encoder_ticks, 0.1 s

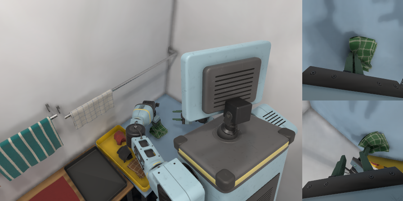R joints 23 13 -14 124 21 -64 -55, 506 -137 138, 76 40 -51, -65 38 -66, 40. L joints 95 1 -99 48 97 -68 -31, 566 -18 45, -7 -20 -98, -97 -22 11, 3. Torso joints 464. Base. Camera -122 456 1099, 60 -39 -70, -52 -85 2
2309,2192,1888,3456,2288,1318,1421,40,3128,2059,922,2598,3148,1277,1695,3,464,0,0,2048

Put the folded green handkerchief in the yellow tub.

2308,2191,1888,3456,2288,1318,1421,40,3142,2076,933,2633,3154,1260,1711,4,464,0,0,2048
